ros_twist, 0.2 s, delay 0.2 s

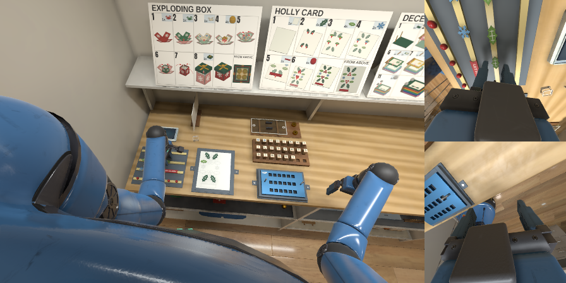R 521 -367 117, 0 0 -100, 0 -100 0, 94. L 419 405 35, 0 0 -100, 100 2 0, 32. Base. Head 23 58. Camera 94 27 919, 49 21 -85, 39 -92 0

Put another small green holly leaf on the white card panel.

right_twist: {linear: {x: 0.000, y: 0.000, z: 0.000}, angular: {x: 0.00, y: 0.00, z: 0.00}}
right_gripper: {position: 0.094}
left_twist: {linear: {x: 0.000, y: 0.000, z: -0.015}, angular: {x: 0.00, y: 0.00, z: 0.00}}
left_gripper: {position: 0.032}
cmd_vel: {linear: {x: 0.000, y: 0.000}, angular: {z: 0.00}}
head: {pan: 0.00, tilt: 0.00}
